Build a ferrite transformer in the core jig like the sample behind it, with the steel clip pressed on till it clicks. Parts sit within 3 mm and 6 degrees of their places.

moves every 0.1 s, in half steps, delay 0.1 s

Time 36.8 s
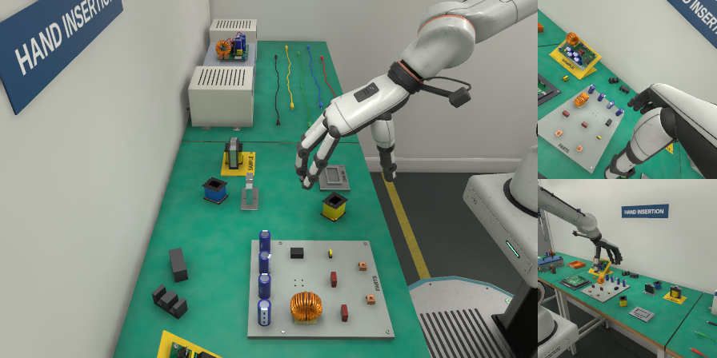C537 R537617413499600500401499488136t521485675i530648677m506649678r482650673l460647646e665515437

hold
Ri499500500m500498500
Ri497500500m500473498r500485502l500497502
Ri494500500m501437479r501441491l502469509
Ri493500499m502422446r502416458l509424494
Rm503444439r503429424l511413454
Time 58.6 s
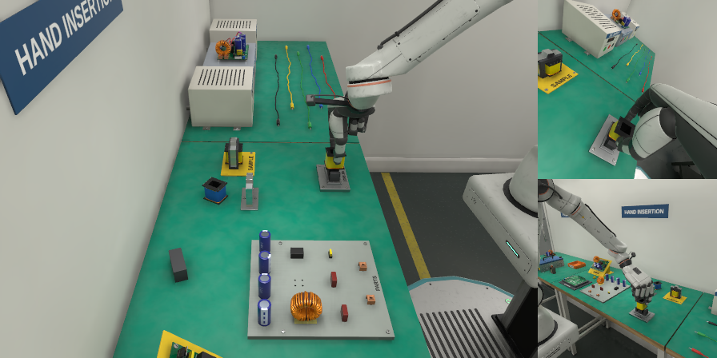C537 R543648484499600500499500600021t520538676i522596678m509564589r485561580l469559573e628519440

R502514500
R502518500
R502520500
R502518500
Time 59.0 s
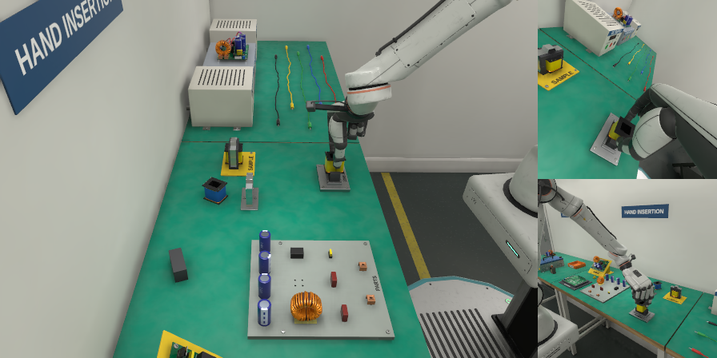C537 R543652484500600500498500600021t520538676i522596678m509564589r485561580l469559573e626519440

R502512500
Rt502518496
hold
hold
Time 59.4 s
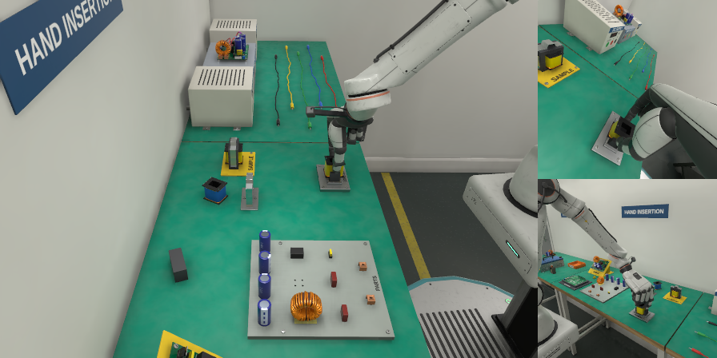C537 R543655484499600500498500600022t520537677i522597678m509564589r485561580l469559573e624520440

Rt501509498i501491498
R502498500t499500500i500499500l500500501
Rt500499500i500501500l500500501
Rt500499500i500502500l501500500
Rt500498500i500502500l501500500
Rt500498500i500502500
Rt500490500i500508500m500499506r501497504l501498503
R500494500t501486500i500513500m500499508r500498504l500499505
R500478500t501483500i500517500m500499508r500497509l500499504
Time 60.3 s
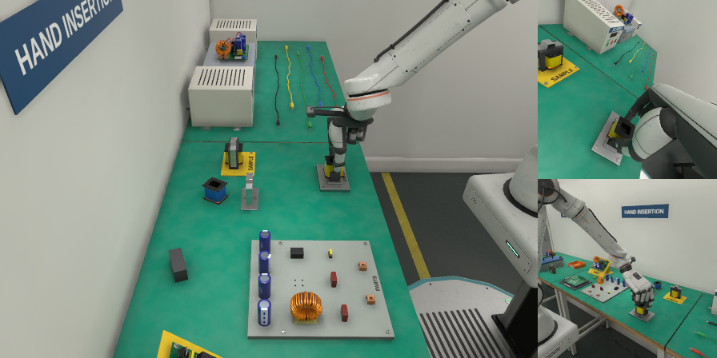C537 R543655484499600500498500600028t520533677i522601678m509563590r485561580l469559573e624520440

R498460498i500511500m499500509r500500506l501498508
R484446483500498502500m499500508r500499504
R465446466500496502500m500500506r500500503l501498504
R443468449500494502500m500500503r500500503l501500502
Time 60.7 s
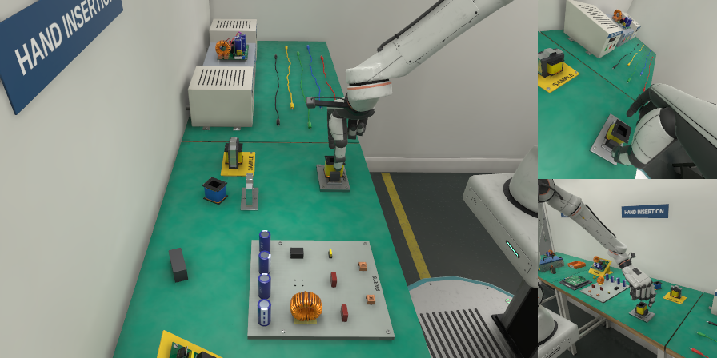C537 R541646482498600500497500600052t521516677i522617678m508562603r486558589l469556583e629518438

R427494434499492504500r500500503l501500502
R420508427499492504500r500500503
R421506425499492504500r500499502
R420506427497492506500
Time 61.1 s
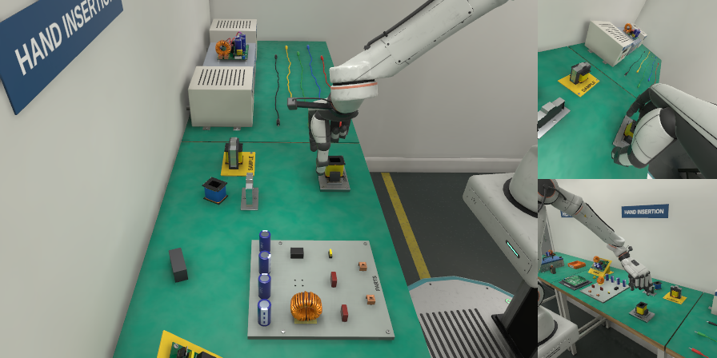C537 R525644468496600500492499600053t521516677i522617678m509562605r486558593l470555585e618522435

R420506427497490506500
R420506427497490506500
R420506427499490506500
R420506427499490506500
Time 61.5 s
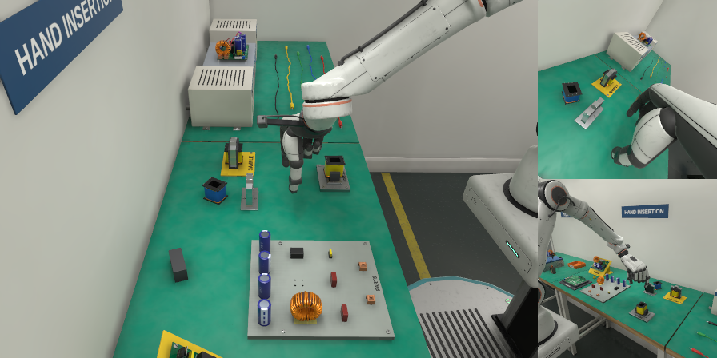C537 R510645454494600499486500599053t521516677i522617678m509562605r486557593l470555585e610527431

R420506427497492508500
R420504427497492508500
R420504429497490506500
R420504429497490506500
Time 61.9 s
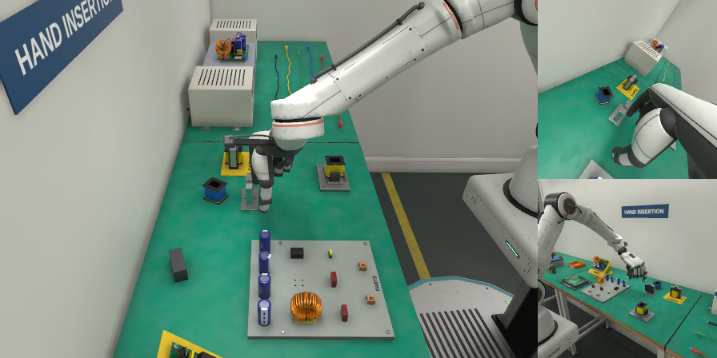C537 R490646436491600498480500598053t521516677i522617678m509562605r486557593l470555585e596538423

R422506429497490508500
R422506429497490508500
R420506427497492508500
R418504428497492508500
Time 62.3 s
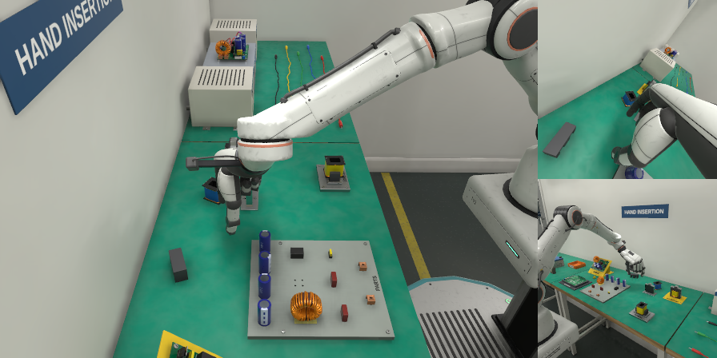C537 R474648422488599497473500596053t521516677i522617678m509562605r486557593l470555585e589547418

R420506429499490506500
R429514438499492506500
R440524446497492506500
R462530470497494506500
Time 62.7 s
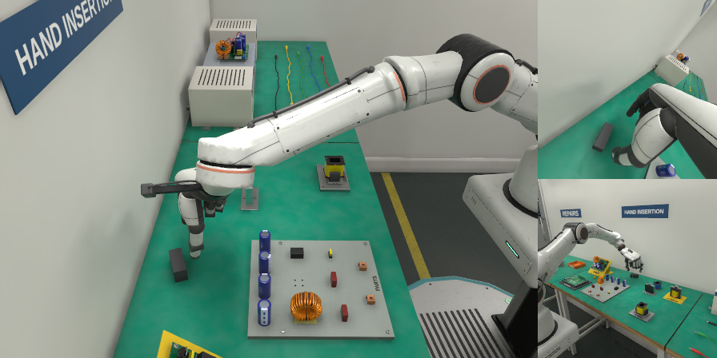C537 R457650406486599496468500595053t521516677i522617678m509562605r486557593l470555585e578566410

R483532489
R498518500
R500504502
hold
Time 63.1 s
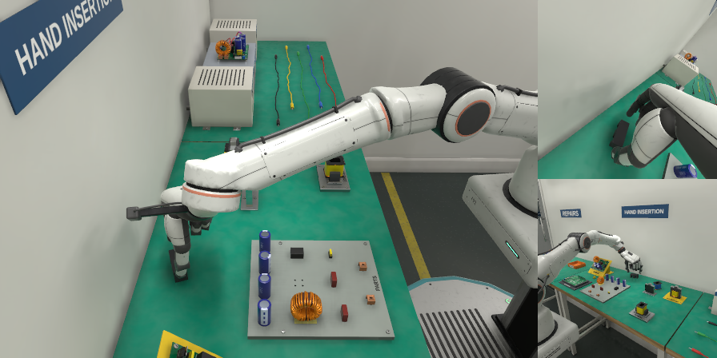C537 R452656401484599494466500594053t521516677i522617678m509562605r486557593l470555585e575576408

hold
hold
hold
R504498503
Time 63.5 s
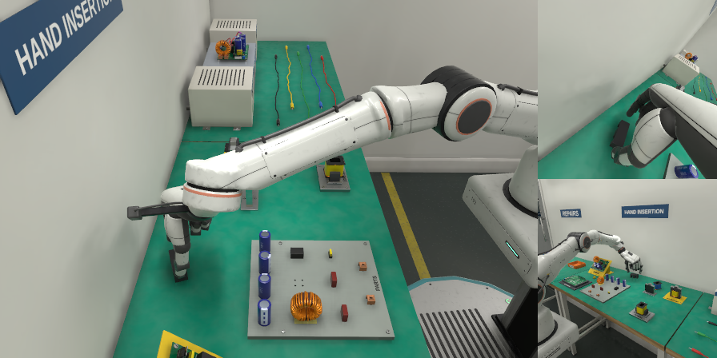C537 R452656401484598494466500594053t521516677i522617678m509562605r486557593l470555585e575576408

R503498505
hold
hold
hold
R502512502t500501500i500499500
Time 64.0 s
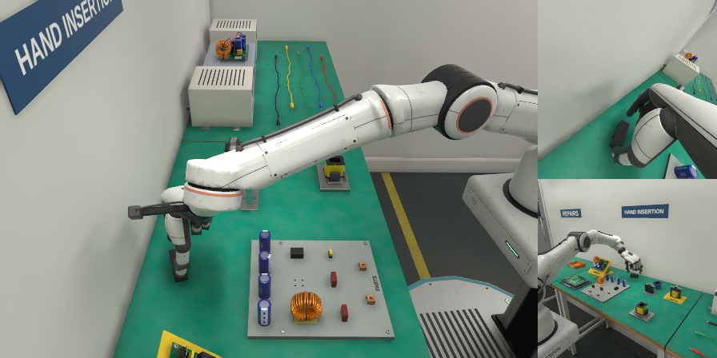C537 R452656402484598494466500594053t521516677i522617678m509562605r486557593l470555585e575575409

R502526502t500506500i500494500m500500499r500500499l500500499
R504530503t500502500i499498500m500500501r500500501l500500499
R504524503t500505500i500496500m500499500r500499500
Rt500499500i500501500m500500501r500500501l500500501
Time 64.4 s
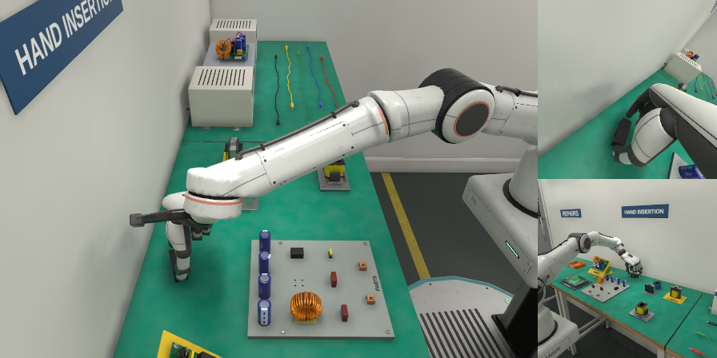C537 R452661402484599494466500594047t521519677i521614678m509562605r486557593l470555584e575577408

R502504502
Rt500499500
Rl501500500
Rt500503500i500497500
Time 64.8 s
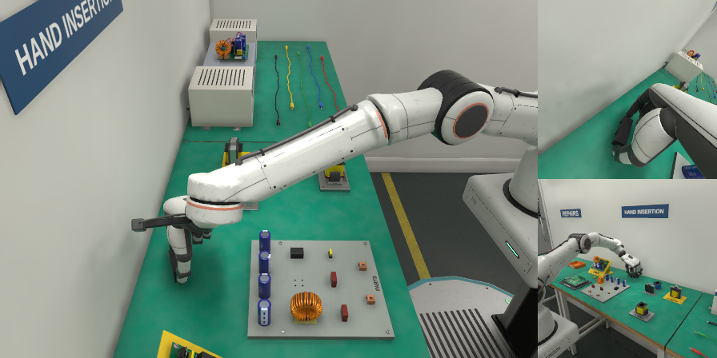C537 R452663402484598494466500594048t521519677i521614678m509562606r486557594l470555585e575577408

Rt500509500i500491500
R502500500t500512500i500488500
Rt500506499i500495499m500500499r500500499l500500499
Rt501512498i501489498m500500496r500500496l500500497
Rt501521496i502480496m500499495l501500496
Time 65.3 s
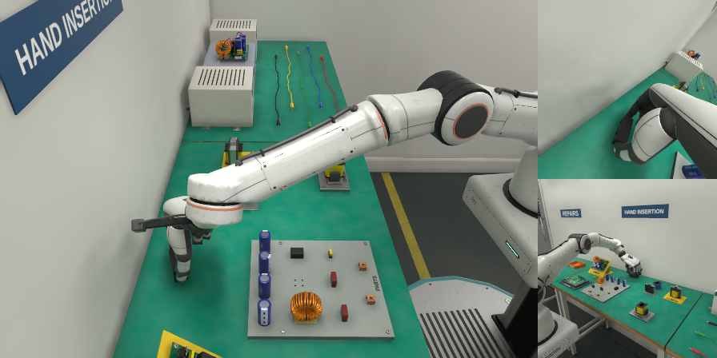C537 R452663402484598494466500594038t521525677i521608678m509562605r486557594l470555585e575578408

Rt502523496i503477496m500500495r500500496l501501496
Rt502525495i503474495m500500495r500500496l501501496
Rt502526495m500500496r500500496l501501496
R502494502m500500496r500501496
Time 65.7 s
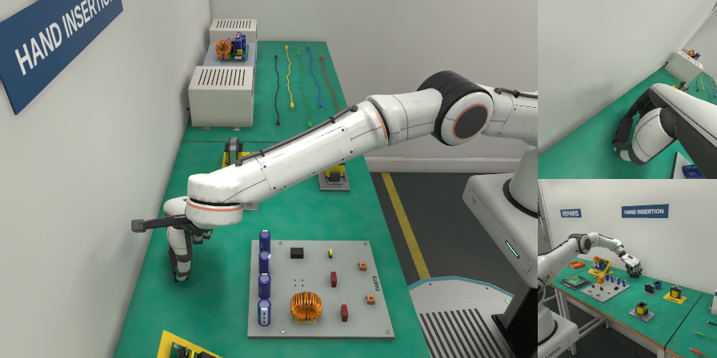C537 R452663402484598494466500594036t522526676i522606678m509562599r486557589l470556580e575578408

R504476503m500500496r500501496l500501497
R507456507m500500496r500501496l500501497
R525438522500502502500m500500496r500501496l500501497
R546438542500506500500m500501496l500501497
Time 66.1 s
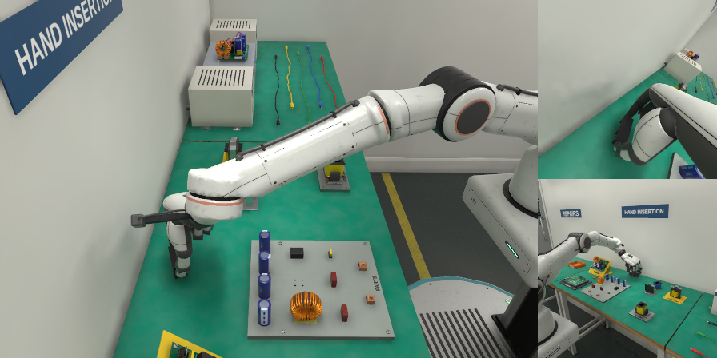C537 R453657403483598494466500594036t521526676i522606678m509562593r486558583l470558575e577570410

R564454559500506500500r499502498
R576476569500508498500
R583486576500508498500m500501499r499502498l500501499
R583484576500508498500
